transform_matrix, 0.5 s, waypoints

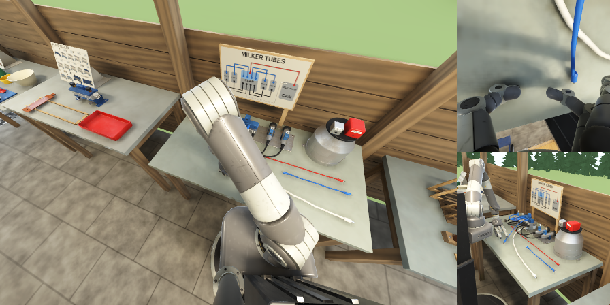R 406 139 18, -11 -29 -95, -32 -89 31, 45, tips 0 -35 158, 30 125 157, 0 33 160, -30 125 157. Base. Head 2 56. Camera 11 159 863, 56 2 -83, 3 -100 0
matrix: 0.940 -0.323 -0.105 0.406 -0.340 -0.894 -0.291 0.139 0.000 0.310 -0.951 0.018; gripper: 0.045; thumb: 0.000 -0.035 0.158; index: 0.030 0.125 0.157; middle: 0.000 0.033 0.160; ring: -0.030 0.125 0.157
base: 0.000 0.000 0.000
head: 0.035 0.978

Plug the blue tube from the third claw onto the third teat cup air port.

matrix: 0.941 -0.323 -0.103 0.401 -0.339 -0.895 -0.290 0.124 0.001 0.308 -0.952 0.019; thumb: 0.000 -0.036 0.158; index: 0.030 0.124 0.157; ring: -0.030 0.124 0.157
head: 0.035 0.976
